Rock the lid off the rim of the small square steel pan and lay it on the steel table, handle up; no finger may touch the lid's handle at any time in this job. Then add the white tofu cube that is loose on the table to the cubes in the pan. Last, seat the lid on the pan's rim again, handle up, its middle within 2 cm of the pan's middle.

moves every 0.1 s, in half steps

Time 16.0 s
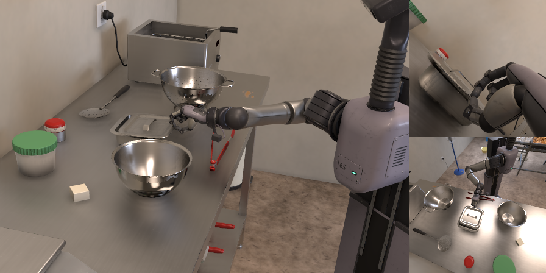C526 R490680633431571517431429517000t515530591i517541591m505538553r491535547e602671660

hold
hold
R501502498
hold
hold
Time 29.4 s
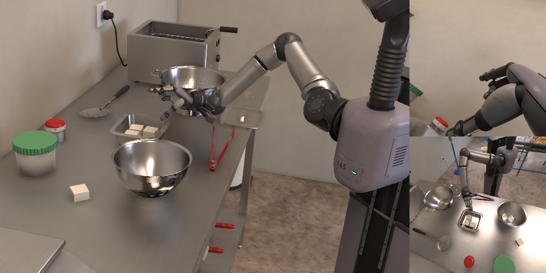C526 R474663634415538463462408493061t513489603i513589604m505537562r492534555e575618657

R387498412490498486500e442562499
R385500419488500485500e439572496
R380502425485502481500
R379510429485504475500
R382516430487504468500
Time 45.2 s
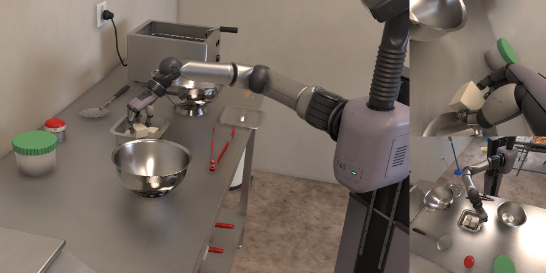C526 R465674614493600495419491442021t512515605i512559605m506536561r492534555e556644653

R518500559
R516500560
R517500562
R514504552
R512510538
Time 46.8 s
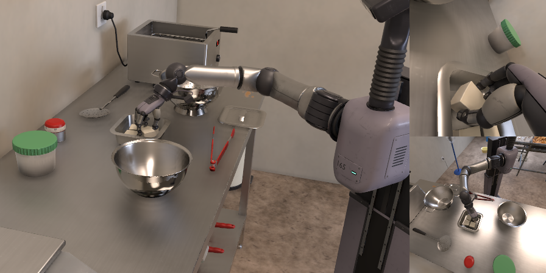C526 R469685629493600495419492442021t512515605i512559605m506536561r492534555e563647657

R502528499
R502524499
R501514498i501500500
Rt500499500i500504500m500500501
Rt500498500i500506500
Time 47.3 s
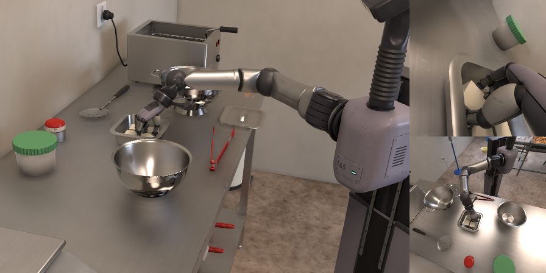C526 R469689629493600495419491442022t512514605i513561606m506536561r492534555e563648657

Ri500505500r500500501
hold
hold
hold
R499496498
R499486498
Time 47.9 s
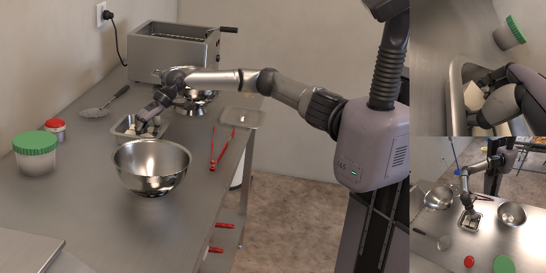C526 R469689629493600495419491442026t512513605i513566606m506536562r492534556e563648657

R501472498
R502456499
R502442499
R501430498
R501428498
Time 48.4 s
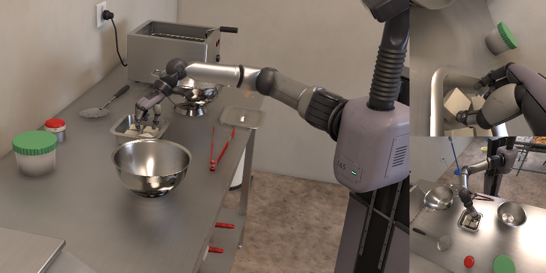C526 R469678629493600495419491442026t512513605i513566606m506536562r492534556e563647657

R501448498
R501472498
hold
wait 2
Rt500499500i499501500
Rt500494501i499507501
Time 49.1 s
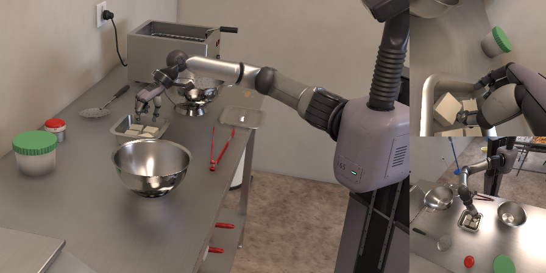C526 R469673629493600495419491442027t512512605i512567606m506536562r492534556e562646657

Rt500486500i500515500
Rt500481499i500519499
Rt501483497i501515497
hold
Rt500495499
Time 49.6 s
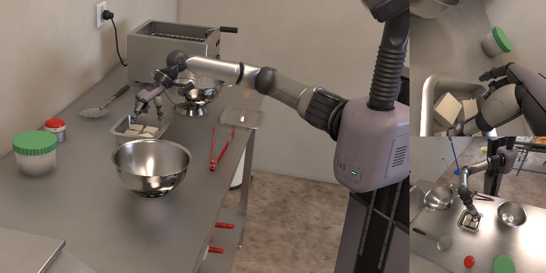C526 R469674629493600495419491442059t513491603i513588604m506536562r492534556e562646657

hold
Ri500501500
hold
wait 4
R484490500489502511500t501508500i500491500
R465482501479504522500t501513497i500483492
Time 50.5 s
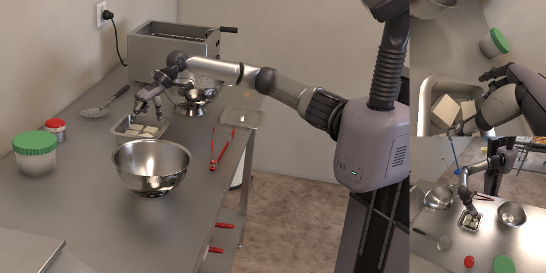C526 R468673629490599492419487443053t513494604i513583604m506536562r492534556e562646657

R454480506473512530500t500515491i500484488
R455480508471520531500t499513487i500489488
R460484513472526526500t500511490i501491494
R465486516473530524500t501510494i501490498
R472490518475534521500t501510498i500495500
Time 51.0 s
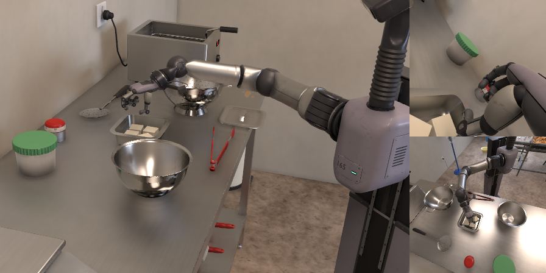C526 R458669631467591476416460463022t514514591i514562591m506536562r492534556e564648657

R476492517474534519500t500505499i500495500e522500511
R484492517474534519500
R492492517475532521500
R503490518476530525500i500499500
R512490520477526529500t501501500
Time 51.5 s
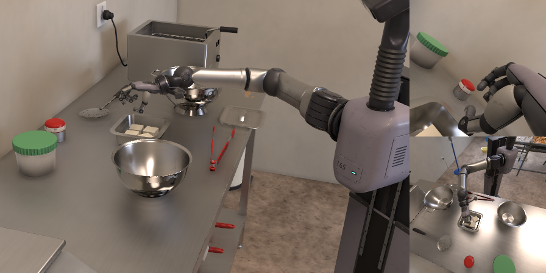C526 R454667636446579470419442493017t513518590i514559591m506536562r492534556e569648660

R520490520483520529500
R524492520488516526500t501500500i500498500r500500499
R528492519494512524500t499500500m500500499r500500498
R533492524499512525500t500501500i500501500m500500501r500499500e546588500
R544492534502516531500e559622495
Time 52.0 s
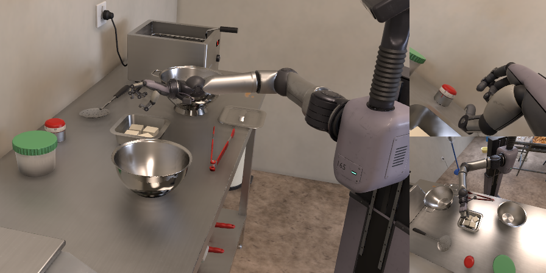C526 R459665642429565472431427505015t514519590i514558591m506536562r492534555e578649663

R559494544505520534500i500501500m500500501r500500501e571656481
R577500554508524539500e585648471
R589498561514524538500
R597496561517522533500
R599496558516520527500
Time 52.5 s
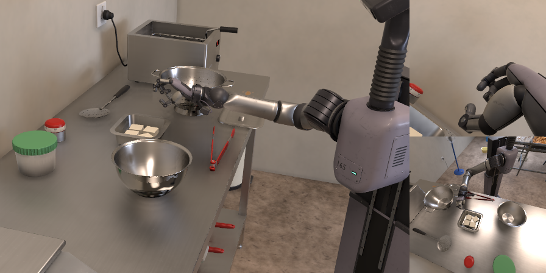C526 R474664654413547488452413508015t514520590i514559591m506536563r492534555e597676658

R585496546512514520500
R567496532508506514500
R555496520507502511500e556460510
R550498518506502509500e555430520
R560498521505502509500e557390528
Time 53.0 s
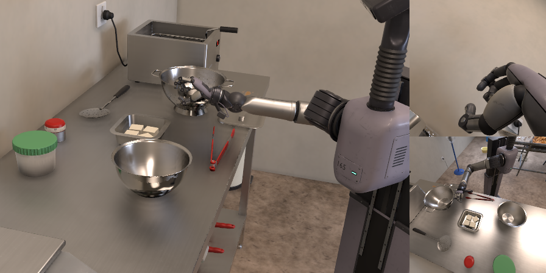C526 R491663662407536496463407504015t514520590i514559591m506536563r492534555e612673657

R574496528505502511500e556342531
R585496531505500511500e538310525
R596492534506496513500e513296509
R604490538507494512500e486306493
R611486543510492514500e468332482
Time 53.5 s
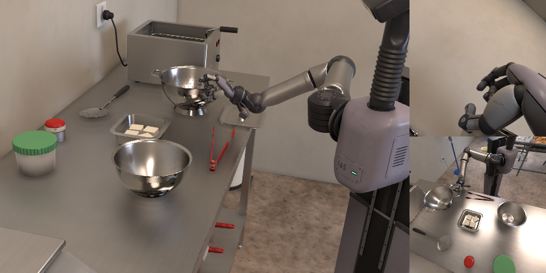C526 R511662670404528496472404500015t514520590i514559591m506536563r492534555e620635661

R614482546512492513500e461368477
R614484548511494511500e465408478
R613492550511496510500e467438484
R611506551508502508500e465464493
R609518551506506509500e461486502
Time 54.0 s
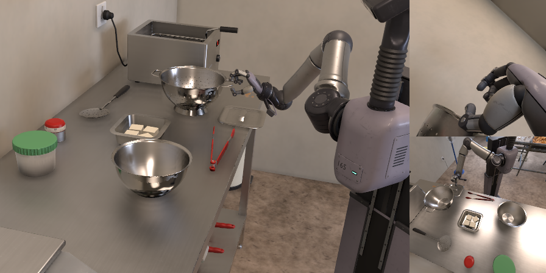C526 R536660681402521497480402491015t514520590i514559591m506536563r492534555e612614656

R603532545502512506500e470506510
R596544534499516504500e493522512
R589554522496520501500e516534512
R582560513492520500500e530540511
R577562508491520498500e535540507
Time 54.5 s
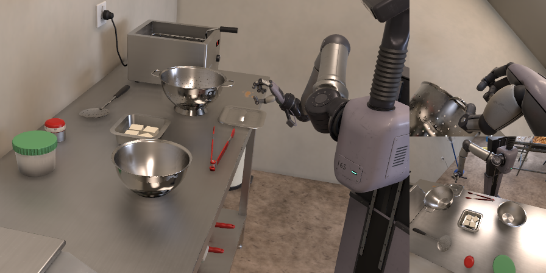C526 R556670689402518510481402496015t514520590i514559591m506536563r492534555e612618658

R574562507491522498500
R574562507491522498500
R572560506491522498500
R551542503493514498500e514530505
R525522500
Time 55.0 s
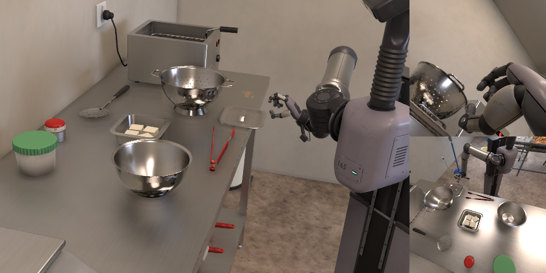C526 R571682691405520523480402505015t514520590i514559591m506536563r492534555e619627659

hold
hold
hold
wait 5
R497516497
R495534495
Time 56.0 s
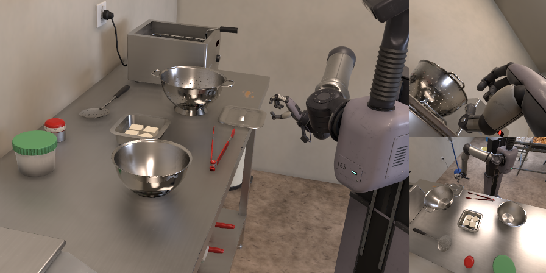C526 R571683691405521523480402505015t514520590i514559591m506536563r492534555e618628660

R492548494
R490546494
R482536496
R475524500
R470512504
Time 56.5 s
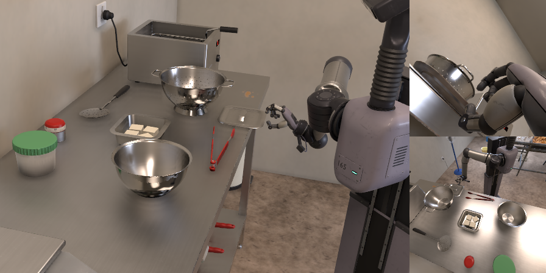C526 R568692691405521523480402505015t514520590i514559591m506536563r492534555e617636662

R466504505
R462500506
R464498505
R474498503
hold
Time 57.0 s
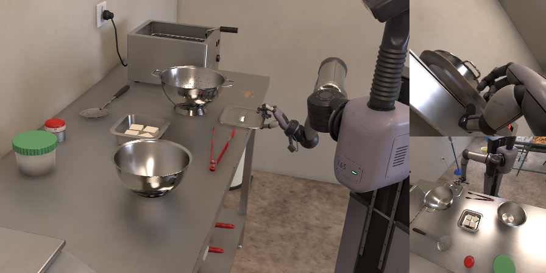C526 R561693692405521523480402505015t514520590i514559591m506536563r492534555e614637663

hold
Rt500504500i500496500
Ri500495500
Rt500504500
Rt500502500i500495500
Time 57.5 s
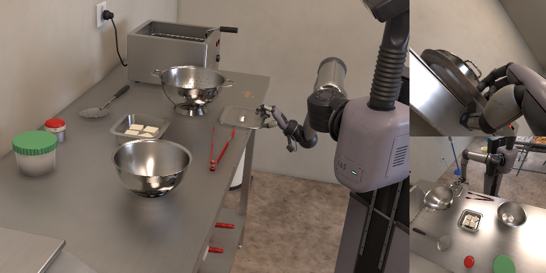C526 R560693692405521523480402505010t514523590i515554592m506536563r492534555e613637663

Rt500498500i501495500
Rt500497500i501495500
Ri501495500
Ri500495500
Ri500495500
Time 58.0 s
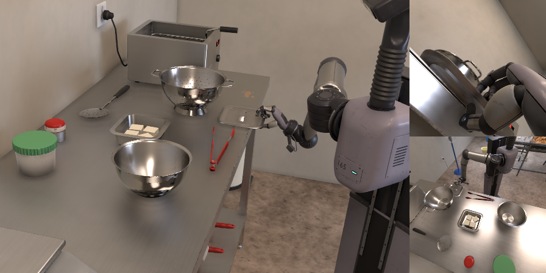C526 R561693692405521523480402505008t514521590i516547592m506536563r492534555e613637663

Ri501495500
Rt501505499i501497498m500500499r500500499
Rt500503500i500498499r500499500
Rt500505500i500499500r500499500
Rt500503499i500497499r501500500
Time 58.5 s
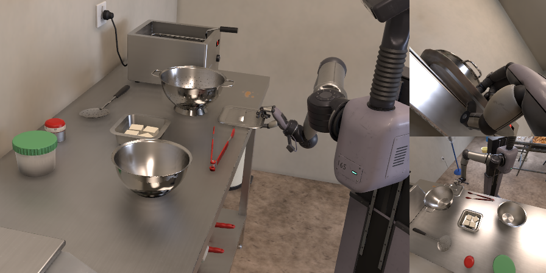C526 R561693692405521523480402505003t515524591i516542591m506536562r492533555e613637663

Rt501510495i502491494m500500498r500500498
Rt501515492i503487490m500500497
Rt501515492i503487490r500500497
Rt502517491i504484488m500500497
hold
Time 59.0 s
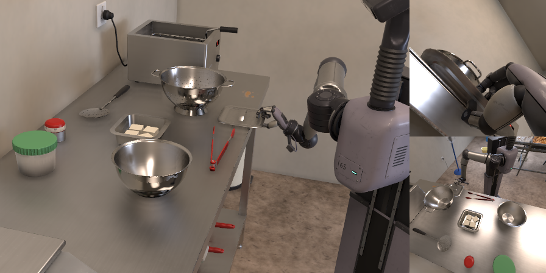C526 R561693692405521523480402505000t515526590i516541591m506536559r492534553e613637663

R499498498m500500497r500500498
Rt502518490r500500498
hold
R499496498m500500498r500500498
R501484498498500501500
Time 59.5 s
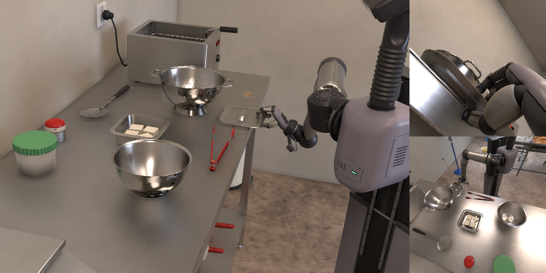C526 R561693693405521523480402505000t515526591i516541591m506536555r492535551e613637663

R503468497496500501500
R505456497494500500500m500501498r500500498e508460492
R503450497494500500500
R497446497494502500500
R491442498494502500500r500501498
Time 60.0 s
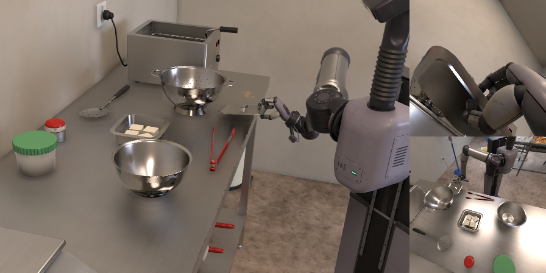C526 R561684693405522522480403509001t516526591i516540591m506538554r492535549e614629661

R487440499495502497500
R488440501495500497500e484442486
R492456500
hold
hold
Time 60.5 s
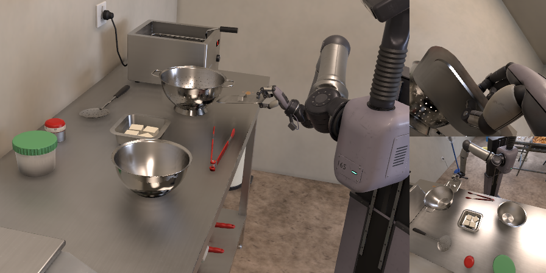C526 R559675693406524522478403512001t516526591i516540591m506538554r492536548e612618659

R499498498500500500500
R499498496
hold
R499496490
R504484453496500501500
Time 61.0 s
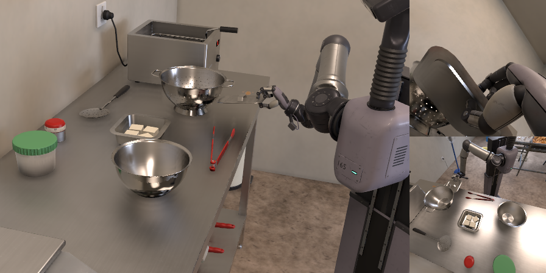C526 R559675692406525522478403513001t516526591i516540591m506538554r492536548e612618658

R507472411494500500500e478450481
R497464381491498498500e469440475
R480466371493496498500
R454472376498494499500
R436476385500492500500
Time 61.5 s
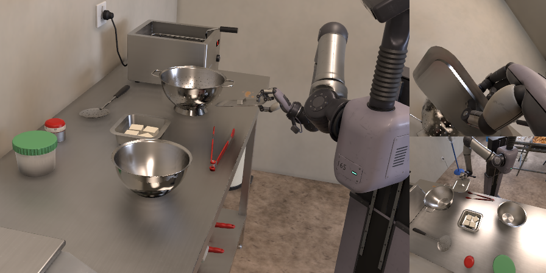C526 R555668668406527519476404517001t516526591i516540591m506538554r492536548e607607654

R416480396502490499500
R402480406504488499500t500518489i504485486m500500499r500500499
R389482418508490500500
R382480430510492499500
R377478442510496497500
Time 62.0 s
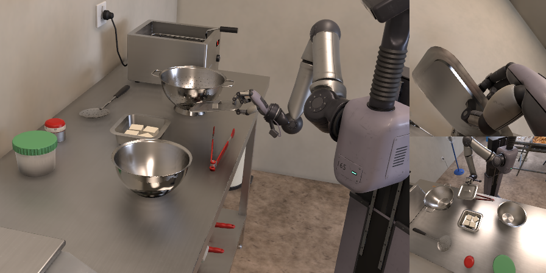C526 R532665650405527515474404511001t516526591i516540591m506539554r492536547e601606654

R372476449509498495500
R370476456509500494500
R367478461510502491500
R366482464510504489500
R364488464508506485500
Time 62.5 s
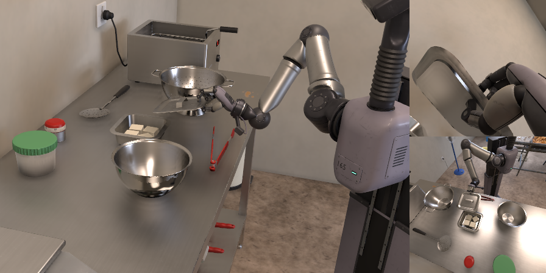C526 R504661642407532518468405505001t516526591i516540591m506539554r492536547e594611657

R365496462507506481500
R373506460507506480500
R404518466505502482500
R438526477504500484500
R470530489
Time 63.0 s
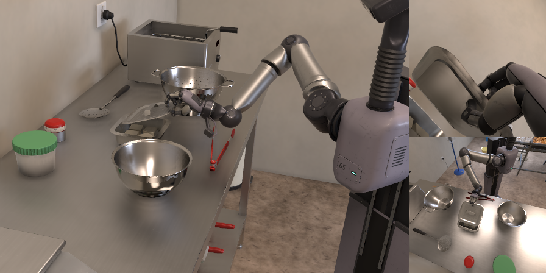C526 R483665636413544522455410502001t516526591i516540591m506539554r492536547e581620659

R488528495502500493500t500514493i503488490
R497526497501500496500t500505498i501495497
R499518498499500498500t500499500i500501500m500500501
R501510498498500499500t500498500i500502501m500500499
R501504498495502497500t500497500i499503501m500500499
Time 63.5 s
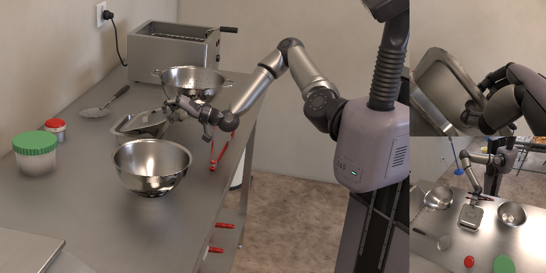C526 R482670635414546521453412502004t516524592i516542592m506539554r492536547e578623659

R503504495494502493500t500496500i499504501m500500499e499492498
R503508495493502489500t499491499i498514500m500499504r500499504
R503520497491502484500t498492499m500497504r500498505
R503528497488504478500t497494499i499509499m500498506r500498506
R504534499487504475500t498498499m500499505r500499505
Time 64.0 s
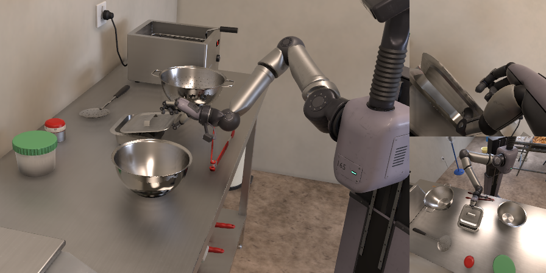C526 R482674635420557520444418509020t514513591i514555592m506536559r492534552e578622659

R504536499487504475500t498500499m499500504
R502536499489504476500t499502499r500500502
R499534498490504478500t500503499
R499528498493502483500t501503499m500500501
R499522498
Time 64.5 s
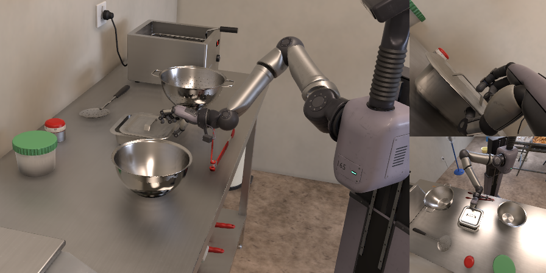C526 R483682635431570517432429517017t513516590i514556592m505536562r492534555e577622659

Rt501502501
Rt501504501
Rt501505501
R501500498t501505499
Rt500503500
R503500497t500502500
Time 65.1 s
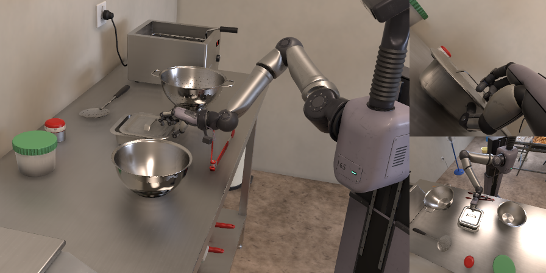C526 R483684635431571517431429517011t514522590i514556592m505536562r492534555e577622659

R518498499
R533498501
R541494506e522474496
R539492508
R526486512
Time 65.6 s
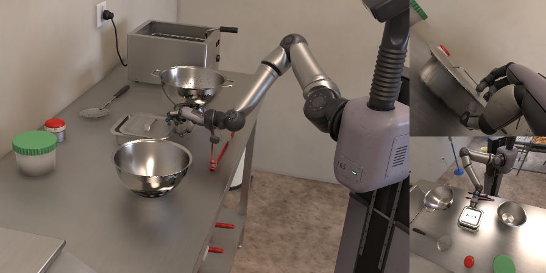C526 R489683636431571516431429517010t514523590i514556592m505536562r492534555e580619659

R512484513
R497486511
R486490508
R480496503
R477498500
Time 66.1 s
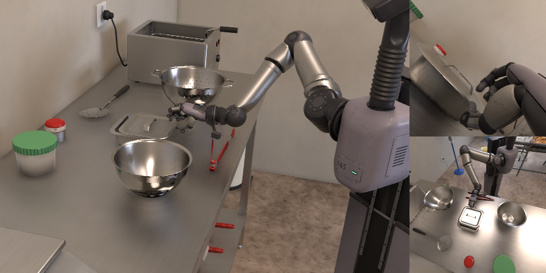C526 R489681639431571517431429517011t514523590i514556592m505536562r492534555e582617658

R477498500
R477498500
R477500500
R477500500
R479498499
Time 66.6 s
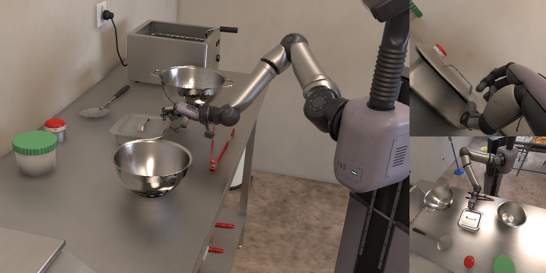C526 R484681639431571517431429517011t514523590i514556592m505536562r492534555e580619659

R485498498
R491498498
hold
R503498497
R511496495
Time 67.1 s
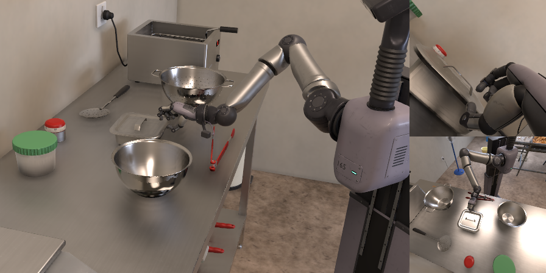C526 R482681639431571516431429517011t514522591i514556592m505536562r492534555e579620659

R517496493
R519494495t500502500
Rt500501500
R507498496
hold
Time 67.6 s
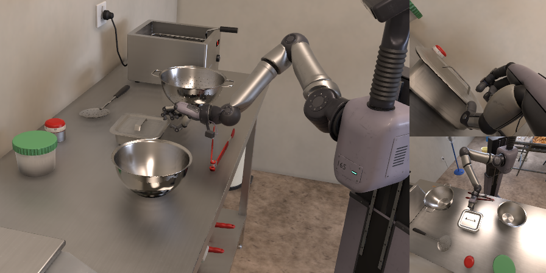C526 R485680638431571517431429517010t514524591i514556592m505536562r492534555e580619659

Rt500499500
hold
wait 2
R513486494
R525474491t500496500i500504500
R536454488t499489501i499512499
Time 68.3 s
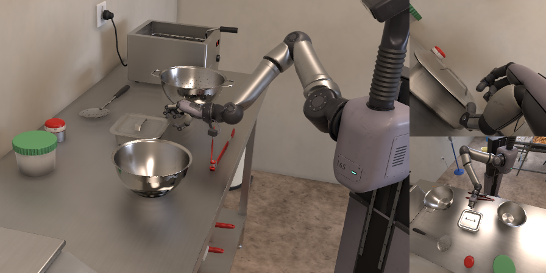C526 R487678638431571517431429517014t514521591i514558592m505536562r492534555e582617659

R542442489t498484506i498517506e550454485
R542432489i499513506
R544426488t499490505i499509505
R542422487
R540426487e580472481
